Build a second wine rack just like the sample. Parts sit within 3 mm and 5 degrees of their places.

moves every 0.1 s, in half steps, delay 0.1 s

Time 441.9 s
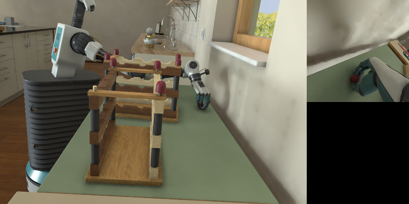C519 R573608570500600500550500413022t515525624i524563626m506560626r490540566l479539559e480572599

Rt501514497i499493498m500498498
Rt501513497i499493498m500496498r500500497l501500497
Rt502514497i498492498m499495498r500500497
Rt502514496l501500498
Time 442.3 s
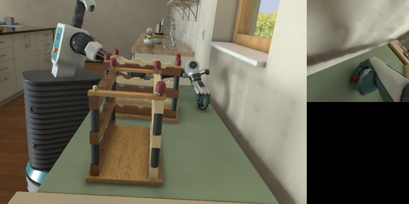C519 R573608570500600500550500413019t514528624i524562626m507561625r490540563l479540557e480572599

Ri498491497r500500497l500500498
Rr500500497l500500498
Rt502514496i499490497m500495498l500500498
Rr499498499
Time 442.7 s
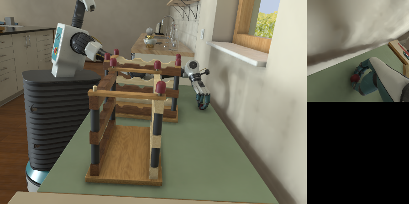C519 R573608570500600500550500413018t515528624i524563626m506561625r491540559l479540554e480572599

hold
hold
Rr500499500
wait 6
R496472500
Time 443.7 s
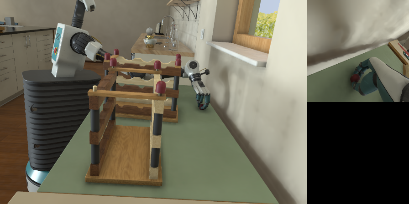C519 R573608570500600500550500413018t515528624i525563626m506561625r490538559l479539553e480572599

R497446499
R498410497500496500500
R496390493501492502500
R495376491501488502500
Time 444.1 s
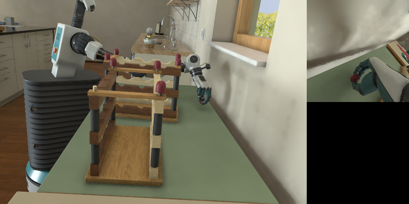C519 R573597570500600500552500414018t515529624i525563626m506561625r490538559l479539553e481569599

R493374488502484503500
R488374488500482504500
R486372488499482503500
R481372488501482502500
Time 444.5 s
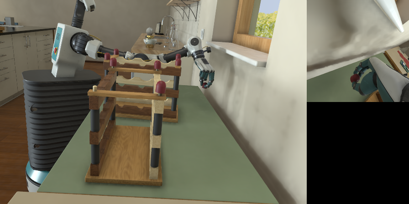C519 R572574567497600501560502420018t515529624i525563626m506561625r490538559l479539553e484557598

R477374485501480502500
R472376484501478502500
R469376483502476499500
R465378484502476499500
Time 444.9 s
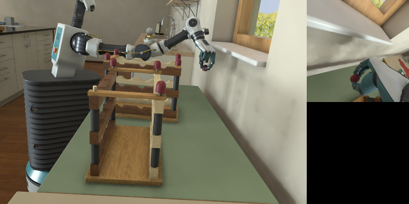C519 R569550564496600501571503429018t515529624i525563626m506561625r490538559l479539553e486544598

R459380482502476499500
R454382481502474499500
R451382480501474497500
R447384481501474497500
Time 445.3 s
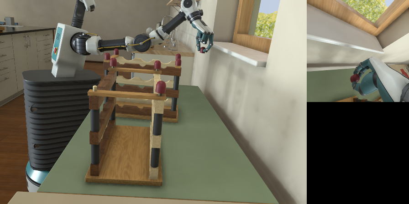C519 R561527561497600501582503442018t515529624i525563626m506561625r490538559l479539553e485530596

R443388483501474497500
R443400483502476496500
R447412485501478495500
R456432489501482497500
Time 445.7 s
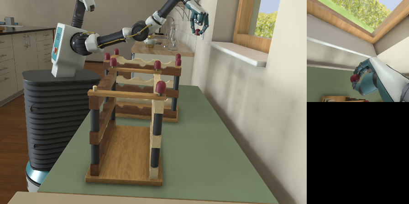C519 R552507557499600502590502457018t515529624i525563626m506561625r490538559l479539553e482515594

R465448493501486497500
R480470498
hold
hold
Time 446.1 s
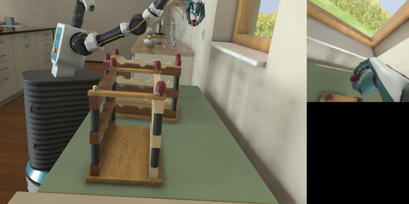C519 R546499555500600502593501464018t515529624i525563626m506561625r490538559l479539553e478507593

hold
hold
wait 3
R494492501
R493476500e494480494
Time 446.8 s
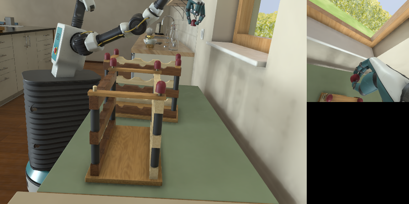C519 R547499556500600502593501464018t515529624i525563626m506561625r490538559l479539553e478506593

R491462501e489464493
R493458500e490458494
R498480504
R503498505
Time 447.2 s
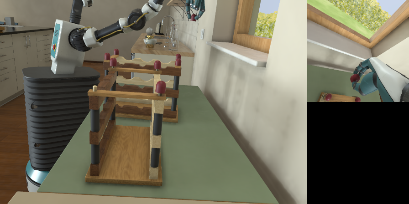C519 R546493555500600503593500464018t515529624i525563626m506561625r490538559l479539553e477500592

hold
hold
hold
hold
